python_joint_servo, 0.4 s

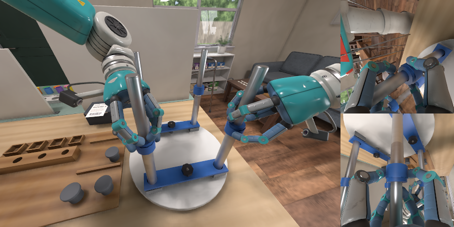R joints 27 75 -54 140 -130 34 150, 336 -174 1013, 37 66 -66, -40 75 53, 33, tips 0 -34 123, 33 0 123, 0 12 117, -13 0 117. L joints 97 25 -114 85 -17 63 105, 304 13 1013, -70 -28 -66, 17 83 -53, 30, tips 0 31 123, 12 0 117, 0 -12 117, -36 0 123. Torso joints 561. Base. Head -8 36. Camera 162 -12 1171, 80 -11 -59, -14 -99 0
right.servo_j([0.478, 1.312, -0.934, 2.442, -2.271, 0.596, 2.615])
right.gripper.move(0.033)
right.move_thumb(0.000, -0.034, 0.123)
right.move_index(0.033, 0.000, 0.123)
right.move_middle(0.000, 0.012, 0.117)
right.move_ring(-0.013, 0.000, 0.117)
left.servo_j([1.695, 0.429, -1.998, 1.486, -0.300, 1.105, 1.831])
left.gripper.move(0.030)
left.move_thumb(0.000, 0.031, 0.123)
left.move_index(0.012, 0.000, 0.117)
left.move_middle(0.000, -0.012, 0.117)
left.move_ring(-0.036, 0.000, 0.123)
torso.move(0.561)
base.move(0.000, 0.000, 0.000)
head.move(-0.138, 0.629)

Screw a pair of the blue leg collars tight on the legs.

right.servo_j([0.730, 1.377, -1.175, 2.339, -1.770, 0.452, 2.078])
right.gripper.move(0.060)
right.move_thumb(0.000, -0.043, 0.123)
right.move_index(0.042, 0.000, 0.123)
right.move_middle(0.000, 0.033, 0.122)
right.move_ring(-0.033, 0.000, 0.122)
left.servo_j([1.697, 0.533, -2.016, 1.638, -0.245, 0.880, 1.944])
left.gripper.move(0.057)
left.move_thumb(0.000, 0.040, 0.123)
left.move_index(0.033, 0.000, 0.122)
left.move_middle(0.000, -0.033, 0.122)
left.move_ring(-0.045, 0.000, 0.123)
